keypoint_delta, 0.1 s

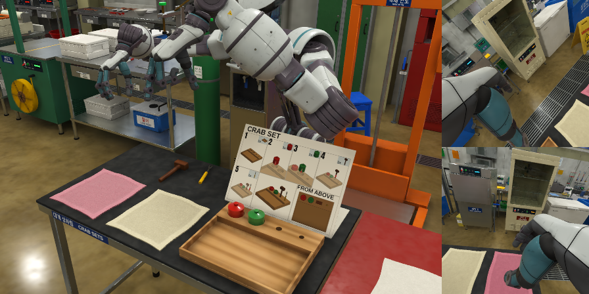R -390 502 1474, 20 91 -36, -74 -10 -66, 58, tips 21 19 153, 30 97 155, 5 98 155. L -134 343 1034, 0 100 0, 80 0 60, 85, tips 21 14 152, 21 -129 153, 9 -54 93. Base. Camera 1695, 0 45 90, 100 1 0

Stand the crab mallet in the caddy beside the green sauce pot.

R491496507497499493499501504t500500500i500500500m500501500 L500500500504500502496501496t500500500i501500500m500500500 B500500500
